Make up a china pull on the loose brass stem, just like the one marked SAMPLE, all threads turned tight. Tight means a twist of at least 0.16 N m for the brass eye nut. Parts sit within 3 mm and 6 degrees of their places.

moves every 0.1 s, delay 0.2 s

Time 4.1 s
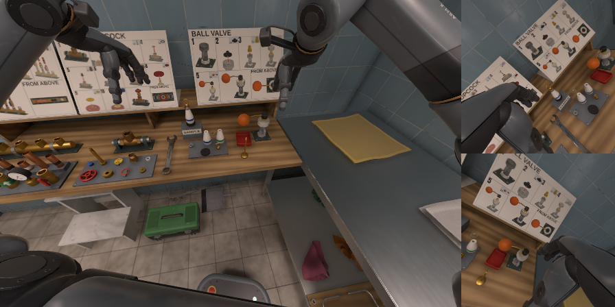C547 R537553358500600500513500599096t517487622i529606624m506607625r482607621e602540289 L436544352500600501486501401096t517513622i529394623m506393625r482393621e381553278

hold
B501500505
B503500518
L499500500 B505500536
R497500501 B507500552
L496501500 B508501562
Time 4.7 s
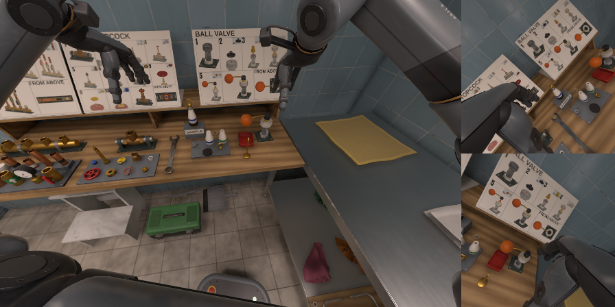C547 R537553358500600500513500599096t517487622i529606624m506607625r482607621e601540289 L435544352499600501486501401096t517513622i529394623m506393625r482393621e380553278

B509501566
B509501566
B509501560
B507500549
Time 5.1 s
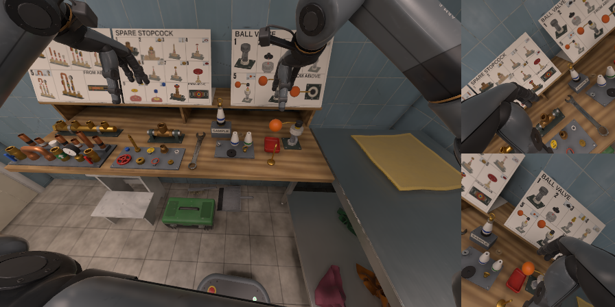C547 R537553358500600500513500599096t517487622i529606624m506607625r482607621e602540289 L435545352500600501486501401096t517513622i529394623m506393625r482393621e381553277

B505500535
B503500519
R502500499 L502499499
R503500499 L503499500
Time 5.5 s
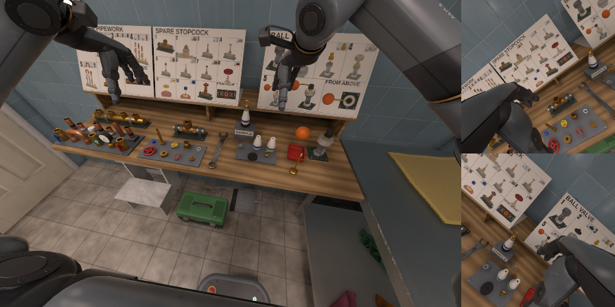C547 R537553358501600500513500599096t517487622i529606623m506607625r482607621e602540289 L435545352500600501486501401096t517513622i529394623m506393625r482393621e381553277

L503499500
hold
hold
hold
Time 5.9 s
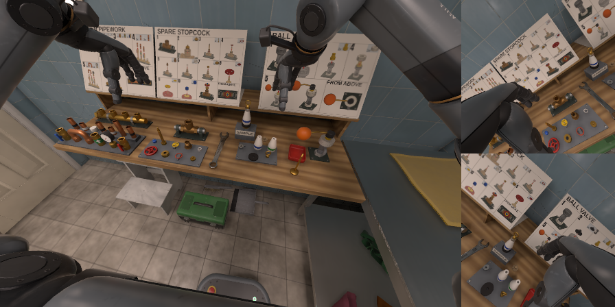C547 R537553358500600500513500599096t517487622i529606623m506607625r482607621e602540289 L436544352500600501486501401096t517513622i529394623m506393625r482393621e380553278

hold
Lr501508501
Lr503537497
Lr505562472
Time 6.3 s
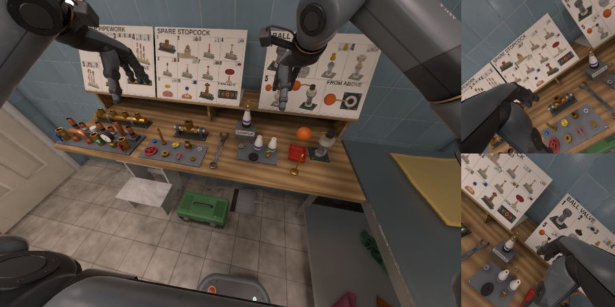C547 R537553358500600500513500599096t517487622i529606624m506607625r482607621e602540289 L436544352500600501486501401096t517513622i529394623m506393625r482395621e381553278

Lr504554453
Lr501527452
hold
Lr500500490
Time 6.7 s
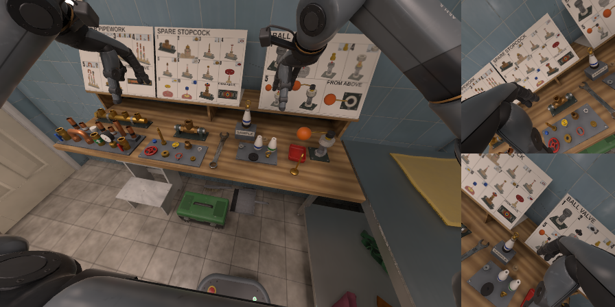C547 R537553358500600500513500599096t517487622i529606623m506607625r482607621e602540289 L436544352500600501486501401096t517513622i529394623m506393625r487460578e381553278

Lr500500497
Rm500499500
Rm500485500r501492501 Lr500500499
Rm500453486r503463497
Ri500499500m500445466r505438472
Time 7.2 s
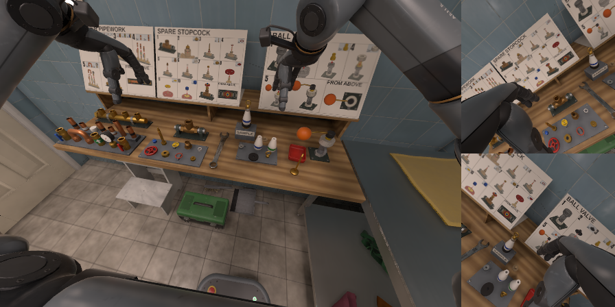C547 R537553358500600500513500599096t517487622i529606624m506606625r482607621e602540289 L436544352500600501486501401096t517513622i529394623m506393625r487460567e381553278

Rm500458454r504447451
Rm500482465r502473455
Rr500494476
hold
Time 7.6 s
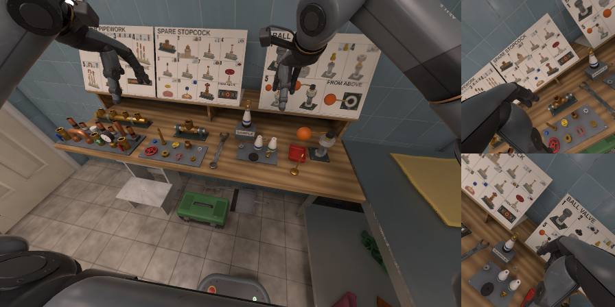C547 R537553358500600500513500599072t517487622i529605624m506546585r487542584e602540289 L436544352500600501486501401096t517513622i529394623m506393625r487460567e381553278

Rr500500495
Rm500500499r500501496
R498501499500500502500
R494502499499500505500
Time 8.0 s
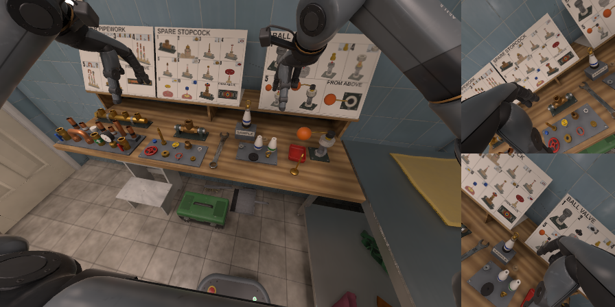C547 R537553358500600500513500599071t517487622i529605624m506544576r487540569e602540289 L436544352500600501486501401096t517513622i529394623m506393625r487460567e381553278

R490503498498501508500r500500499e501504500
R486504497498502511500e502504499
R481505496497502515500e502506499
R478505495495503519500e502508499
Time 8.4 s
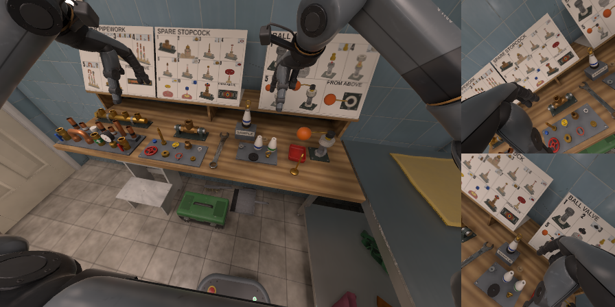C547 R533554357491600498513503599071t517487622i529605624m506544575r487541567e602542289 L436545352500600501486501401096t517513622i529394623m506393625r487460567e380553278

R474503493493504523500e501509500
R472500492491505526500e502510499
R470497491489507529500e502512499
R470492490486509532500e504515498
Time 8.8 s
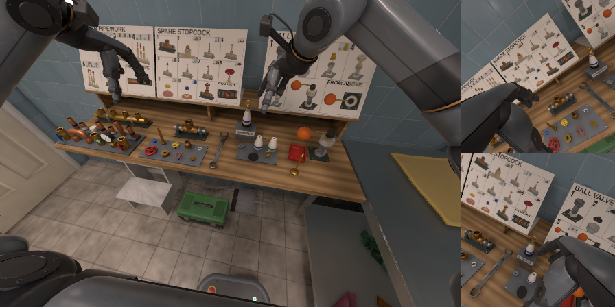C547 R521555354461592491516516597071t517487622i529605624m506544575r487540567e603545288 L436544352500600501486501401096t517513622i529394623m506393625r487460567e381553278

R470487490482510536500e505515497
R473482491478512538500e504517496
R478476495474514540500e504517496
R483470499470515542500e504519495
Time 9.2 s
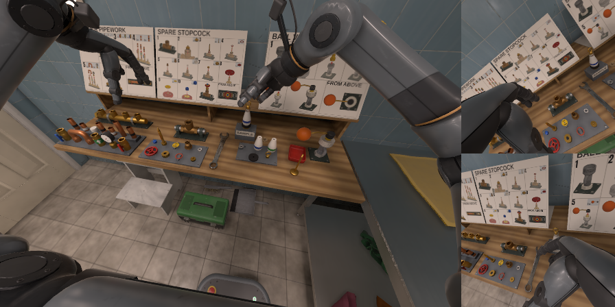C547 R507550350420557482513547588071t517487622i529605624m506544575r487540567e605552288 L436545352500600501486501401096t517513622i529394623m506393625r487460567e381553278

R491469505464516543500e503521495
R496467510460516543500e504516494
R500471515457516542500e502517495
R500477518454514540500e499515498
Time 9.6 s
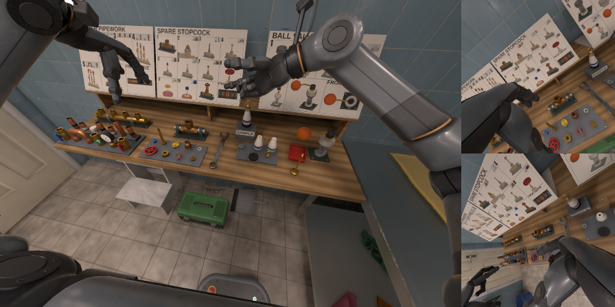C547 R500534351401490492487584553071t517487622i529605624m506544575r487540567e606559285 L436544352500600501486501401096t517513622i529394623m506393625r487460567e381553278

R498486520452512538500e498510500
R494496522450510536500e496509502
R490505522448508534500e493507505
R487515521446507532500e492505506
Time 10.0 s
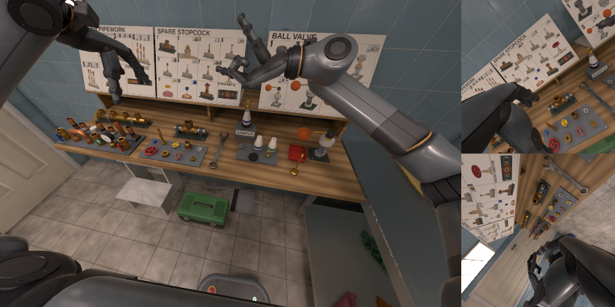C547 R500523361425445537440580497071t517487622i529605624m506544575r487540567e605564285 L436544352500600501486501401096t517513622i529394623m506393625r487460567e381553278

R487525520444508531500e492504506
R487534518443508531500e493504505
R487543516442509531500
R487551512442511529500
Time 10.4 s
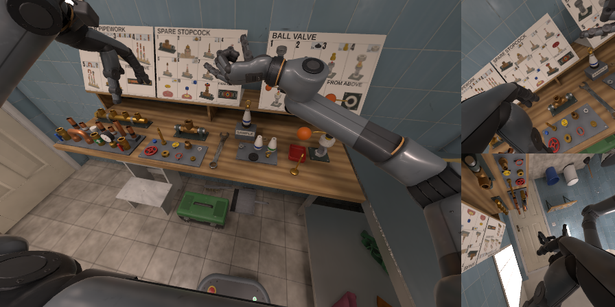C547 R496532372456469584410520460071t517487622i529605624m506544575r487540567e602566288 L436544352500600501486501401096t517513622i529394623m506393625r487460567e381553278

R488558507443513527500e492501506
R489563501443515527500e493501505
R491566496445518525500e493501505
R494568491447521522500e493500505
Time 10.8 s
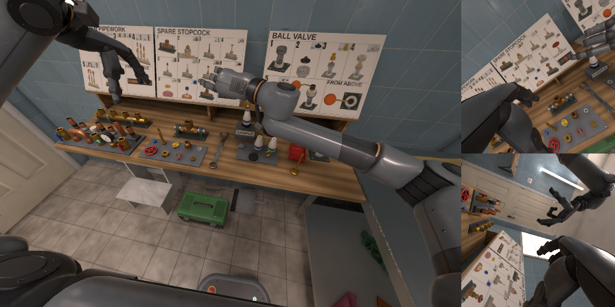C547 R490558377470535589413452490071t517487622i529605624m506544575r487540567e598567290 L436544352500600501486501401096t517513622i529394623m506393625r487460567e381553278

R497566486450524520500e494497505
R503560484455527517500e493495506
R509551486460530514500e494493506
R514540488465532511500e495489506
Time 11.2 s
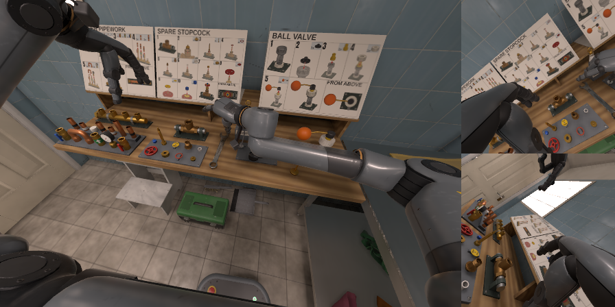C547 R488590371472583548441446560071t517487622i529605624m506544575r487540567e595567293 L436544352500600501486501401096t517513622i529394623m506393625r487460567e381553277

R519528492471533509500e496484506
R524518495477535507500e496482506
R527509498482535505500e497481505
R528503500486534504500e496480505
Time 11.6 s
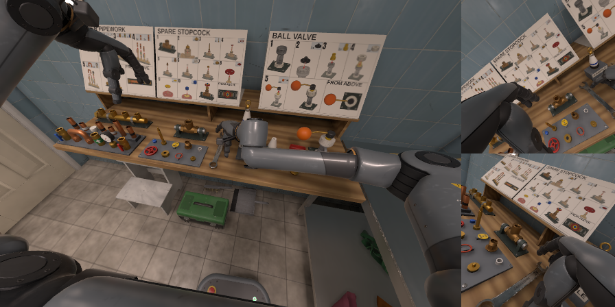C547 R494606365471594515489481598071t517487622i529605624m506544575r487540567e594561295 L436544352500600501486501401096t517513622i529394623m506393625r487460567e381553277

R529499500490533503500e497478504
R529496500493531501500e496480504
R528494499495529500500e497483503
R526493498497527500500e497484502 Le499500500
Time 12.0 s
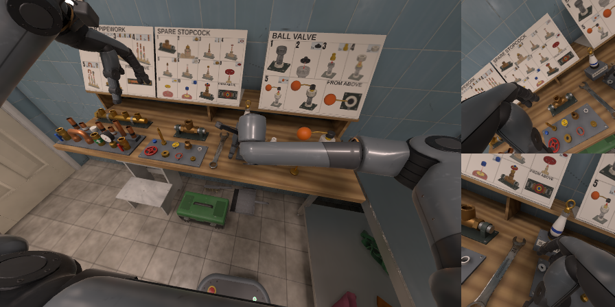C547 R507608365471595510539503592071t517487622i529605624m506544575r487540567e593552296 L436544352500600501486501401096t517513622i529394623m506393625r487460567e380552277

R524493497498525500500e498485501
R522492497499522499500e497485501
R520493497500519498500e497489501
R517493497501516498500e499490500
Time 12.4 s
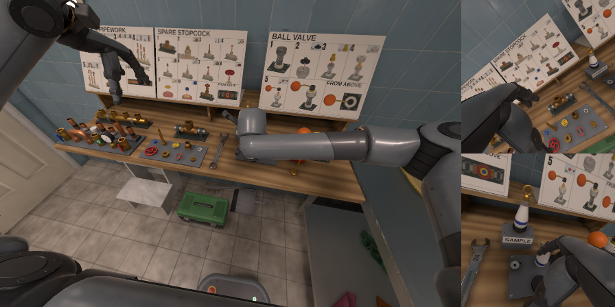C547 R518606364475596515572508569071t517487622i529605624m506544575r487540567e592546297 L436545352500600501486501401096t517513622i529394623m506393625r487460567e381553278

R514494497501514498500e497492501
R512495497501511499500e499495500
R508496498500507499500e499495500
R505498499500505499500e499495500
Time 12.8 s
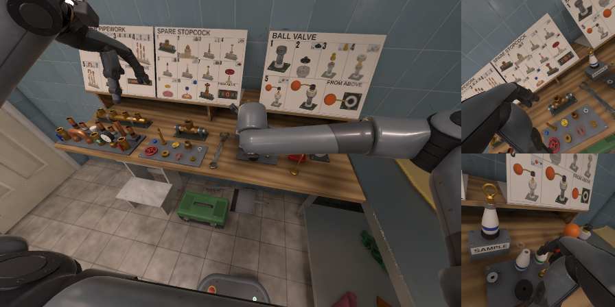C547 R526604362482596521587505550071t517487622i529605624m506544575r487540567e591543297 L436544352500600501486501401096t517513622i529394623m506393625r487460567e381553278

Re498498501
R501499500
hold
hold
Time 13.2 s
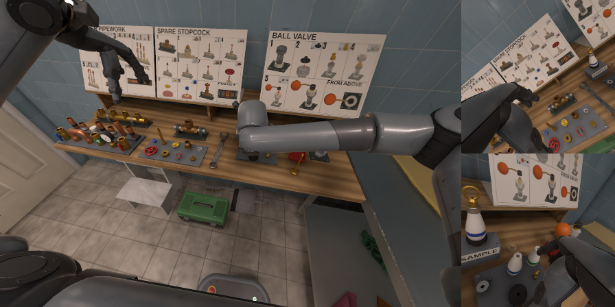C547 R528603362484596523590504544071t517487622i529605624m506544575r487540567e591542297 L436545352500600501486501401096t517513622i529394623m506393625r487460567e381553277

hold
R496503501t500505502i499490502 L506503497500503500500t500495502i499505501m500506500
R493507501t500511502i499484502 L513506494500508500500t500489502i499511501m500511500
R493510502i499485501 L524512490500514500500t500489502i499508501m500512500
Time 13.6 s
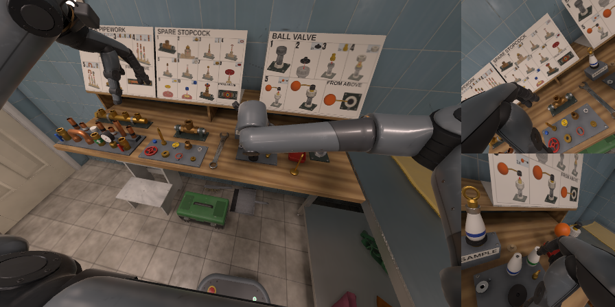C547 R527604362484596522590505544069t517488622i529603624m506544575r487540567e590542297 L437545352500600501484501401096t517512622i529395624m506394625r487460567e380553278

R494511502t500510500i499489499 L534517486500519500500t500494500i500505500m500505500
R497512501t500511500i499491500 L541520483499523500500t500497500i500504500m500504500
R499512500t500511500i500495500 L543521482499525499500t500497500
R500512500t500502500i500496500 L537518484500522499500t500494501i500503500m500505500r500500499
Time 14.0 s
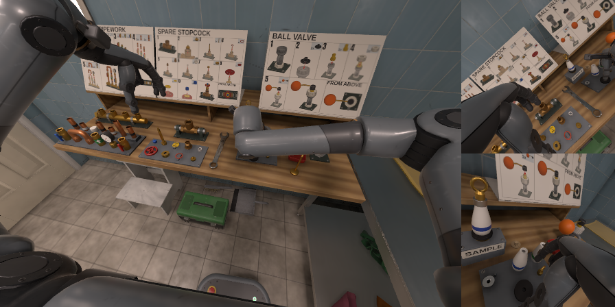C547 R525609363484596522590505544046t517502624i527585625m506544575r487540567e588545299 L450552346499600500458500409080t517501624i528406625m506405625r487460567e382559280

R500513500t500510500i499487499m500500498r500500498 L529514487500517499500t500499500i500501500m500501500r500500499
R499513500t500503500i500499500m500499500r500499500 L519509491499511499500t500495500i500503500m500503500
R500512500m500500501r500500501 L511505495500507500500t500501499i500499500m500499500r500500501
R500512500t500500499m500500501 L505503498500503500500i500499500r500500501
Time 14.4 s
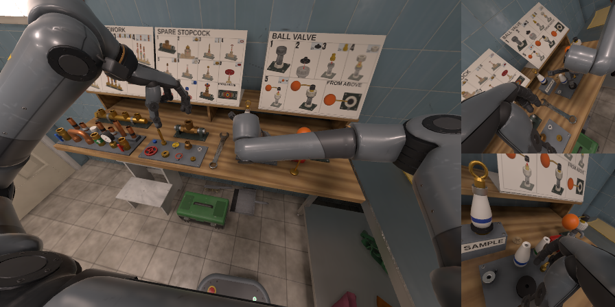C547 R524614363484596522590505544032t517511624i526575625m506544574r487540566e587548299 L464558340500600500435500424072t517497624i528408625m506408625r487460566e385564284

R500512499t500501500
R500512499e498502501
R500512500 Lt500501500
R500511500
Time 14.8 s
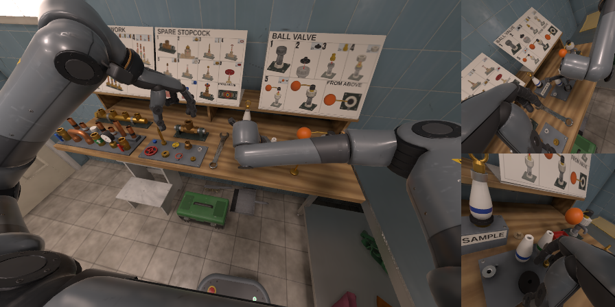C547 R524620363484596522590505544034t517512624i527581625m506544575r487540567e587550300 L465559339500600500433500426074t517498623i528408625m506408625r487460567e385564284

R501512500
R501510500
R500508500
hold
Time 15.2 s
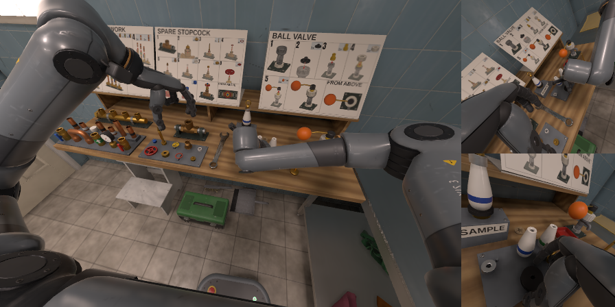C547 R525624363484596523590505544034t517512624i527581625m506544575r487540567e586552300 L465559339500600500433500426075t517499623i528408625m506408625r487460567e385564284

R500506500
hold
hold
hold
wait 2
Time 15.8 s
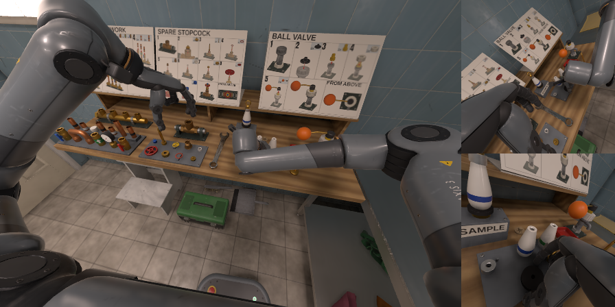C547 R525625363485596524590503544034t517512624i527581625m506544575r487540567e586553301 L465559339500600500433500426075t517499623i528408625m506408625r487460567e385564284

L501500503
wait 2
L500501501
hold
R500504500t500504500i500495501
R501502500i500495500
R501502500t500504500
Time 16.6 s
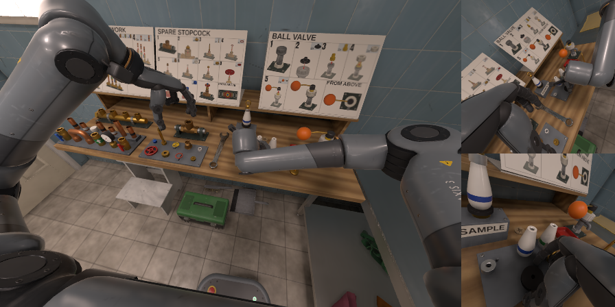C547 R525625363485596524590503544034t517512624i527581625m506544575r487540567e586553301 L465559340500600500433500426075t517499623i528408625m506408625r487460567e385564285

R500502500t500504500i500495500
Ri500495500
Rt500504500
Rt500504500i500494500
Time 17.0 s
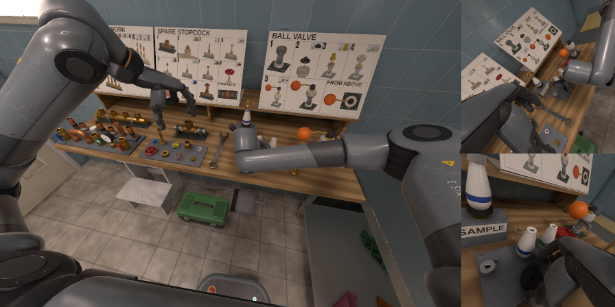C547 R525624363485596523590504544028t517517624i526578625m506544575r487540567e586552300 L465559340500600500433500426075t517499623i528408625m506408625r487460567e385564284

Rt500504500
Rt500505500i500494500
Rt500502499i500497499
R500499499t500504499i500495499m500500498r500500498
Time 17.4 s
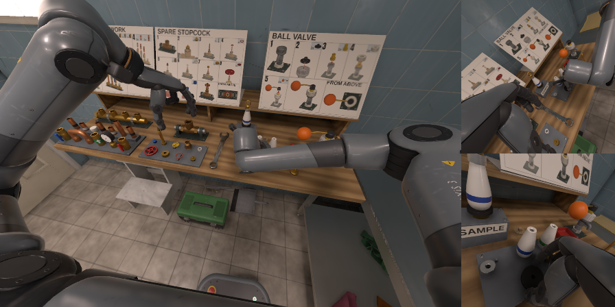C547 R525624363484596523590504544024t517520624i526576626m506544575r487540567e586552300 L465559340500600500433500426075t517499623i528408625m506408625r487460567e385564284

R500494499m500500497r500500497
R500484500t500505499i499495499m500500497
R500474500m500500497r500500497
R501463499500499500500e505479497
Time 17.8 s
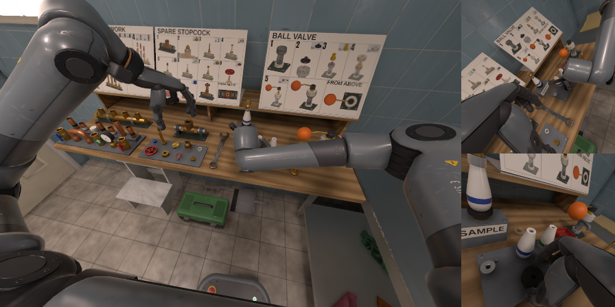C547 R525621363484596522590505544022t517520624i526574625m506544572r487540564e587551299 L465559340500600500433500426075t517499623i528408625m506408625r487460567e385564284

R502452498500497500500e509473494
R510448496500491500500e520473486
R522451493499482500500t502504500m500500499r500501499e536474473
R533462490498473501500e548479459
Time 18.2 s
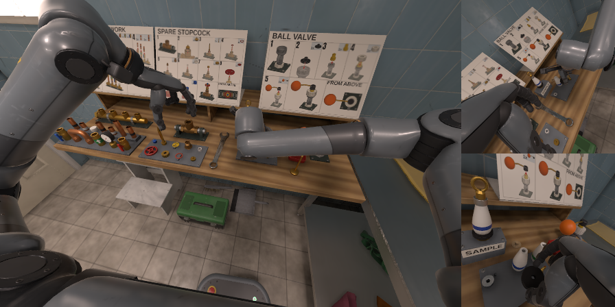C547 R527602362483596522586504550022t516520623i526574625m506544570r487540562e593541296 L465559340500600500433500426075t517499623i528408625m506408625r487460567e385564284

R540477488499466501500e553487447
R543489487499463501500
R543496487499463501500 L501500500
R541501488499463501500 L499500500
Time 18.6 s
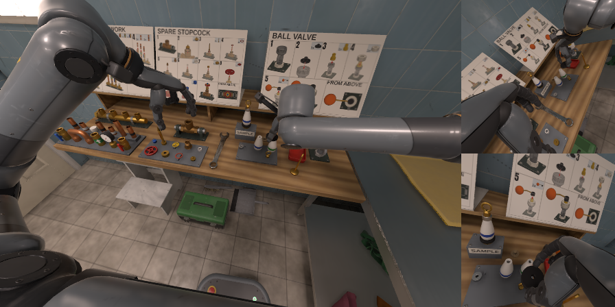C547 R543590357475596511553504585022t517520624i526574625m506544569r487541562e614534274 L465559340500600500433500426075t517499623i528408625m506408625r487460567e385564284

R539502488499464501500
R534501490500468501500
R529501492500474500500
R522501494500481500500
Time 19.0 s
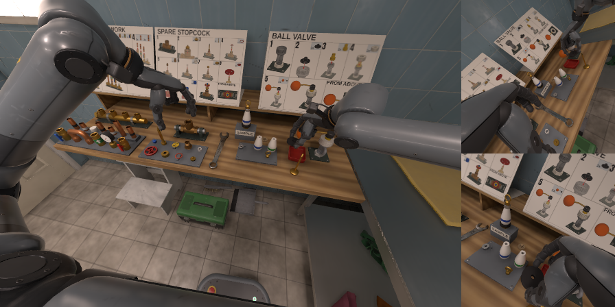C547 R560590351472596496503504600022t517520624i526574625m506544569r487541562e623532253 L465559340500600500433500426075t517499623i528408625m506408625r487460567e385564284

R513500496500487500500
R506500498499493500500
R502500499 L500500500
hold
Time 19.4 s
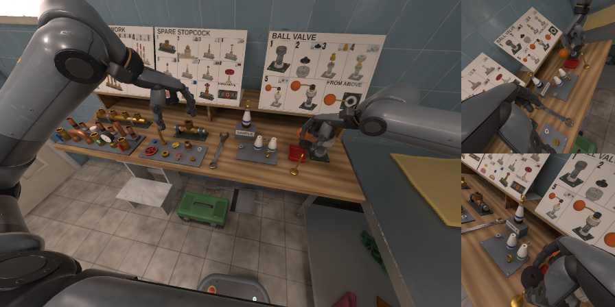C547 R567590349474596491482504598022t517520624i526574625m506544569r487541562e624532249 L465559340500600500433500426075t517499623i528408625m506408625r487460567e385564284

hold
R506500502497500504500t500505499m500500499
R511500503494500509500
R512500504494500510500
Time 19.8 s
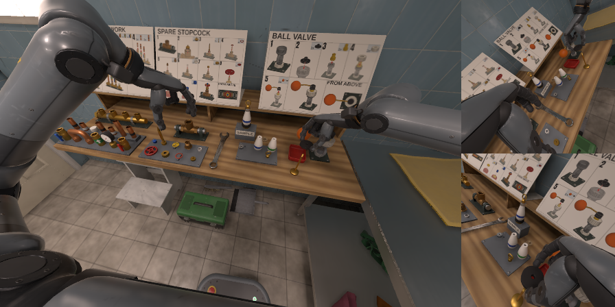C547 R568590350472595489481506598022t517520624i526574625m506544569r487541562e624532250 L465559340500600500433500426075t517499623i528408625m506408625r487460567e385564284

R510500503495500508500
R506500501
R502499500499500501500
hold
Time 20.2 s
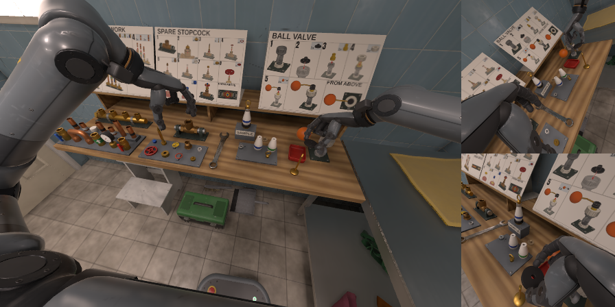C547 R572590350461590482480511597022t517520623i526574625m506544569r487541562e624533250 L465559340500600500433500426075t517499623i528408625m506408625r487460567e385564284

hold
R497504498502500498500
R494509496503500495500
R491512494504500493500
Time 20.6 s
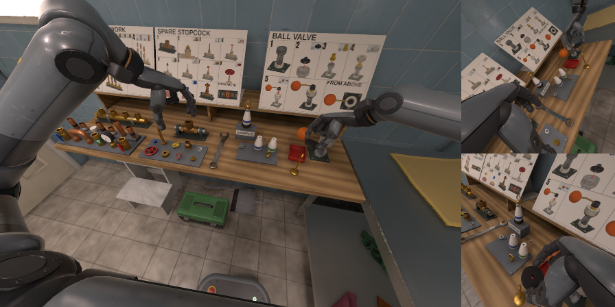C547 R571590350462591483480510598022t517520623i526574625m506544569r487541562e624533250 L465559340500600500433500426075t517499623i528408625m506408625r487460567e385564284

R489513493505500492500
R490514493505500493500
R493513495504500495500e500499498
R496512497
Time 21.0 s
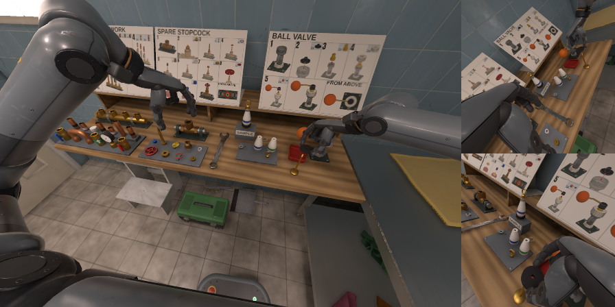C547 R568596348472595489481506598022t517520623i526574625m506544569r487541562e625533249 L465559340500600500433500426075t517499623i528408625m506408625r487460567e385564284

R499509499
R500512499
R500516500
R500524500
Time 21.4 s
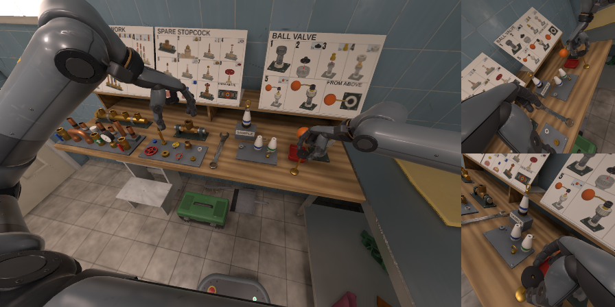C547 R567601347474596491481505598022t517520623i526574625m506544569r487541562e625534249 L465559340500600500433500426075t517499623i528408625m506408625r487460567e385564284

R501532500
R501535500
R501534500501500499500
R500527500
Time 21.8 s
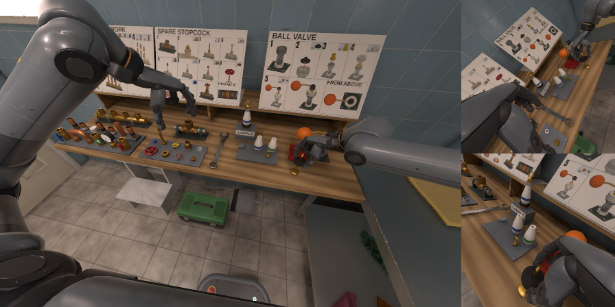C547 R567614347474596490481505598022t517520623i526574625m506544569r487541562e625538252 L465559340500600500433500426075t517499623i528408625m506408625r487460567e385564284

R500519500
R500513500
R500509499
hold
